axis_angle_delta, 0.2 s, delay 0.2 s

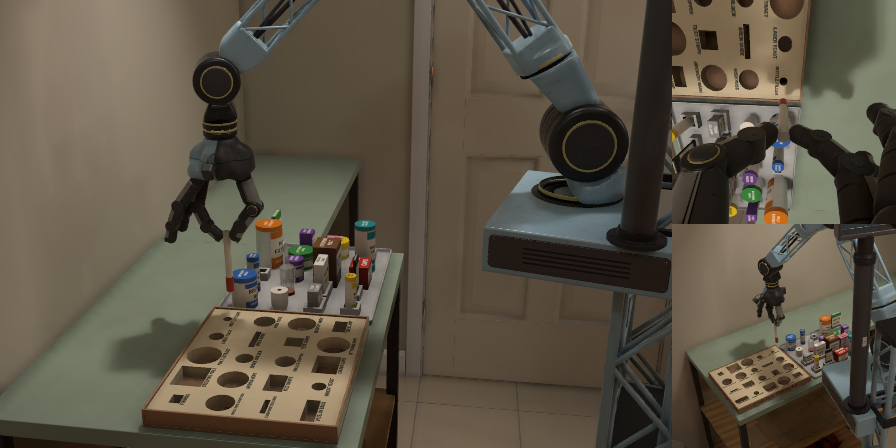R 636 275 193, 0 0 -100, 97 24 0, 10, tips 0 -18 175, 30 95 176, 0 15 177, -30 95 177. Camera -118 1474 717, 38 -86 -34, -91 -40 -1

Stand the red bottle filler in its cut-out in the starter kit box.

position: -0.6 2.7 -3.5; rotation: 0.90 -0.37 0.23 0.3; gripper: 0.0; thumb: 0.0 0.8 -0.3; index: 0.0 0.0 0.0; middle: 0.0 -1.2 -0.5; ring: 0.0 0.0 0.0
